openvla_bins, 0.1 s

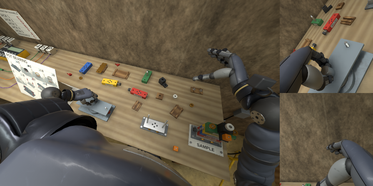R 235 -103 381, -53 -27 80, 50 -87 4, 96, tips 15 -12 123, 21 106 124, 4 106 125, -13 107 122, -28 104 102. L -302 61 661, 2 51 86, -78 54 -31, 16, tips 15 -31 124, 23 -63 125, 7 -62 125, -10 -43 56, -22 -42 51. Base. Camera 678, 0 -54 -84

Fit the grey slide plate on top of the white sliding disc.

128 128 128 128 128 128 255 128 128 128 128 128 128 128 128 128 128 128 128 128 128 128 128 128 128 128 128 128 48 128 128 128 127 126 128 128 128 128 128 128 128 128 128 128 128 128 128
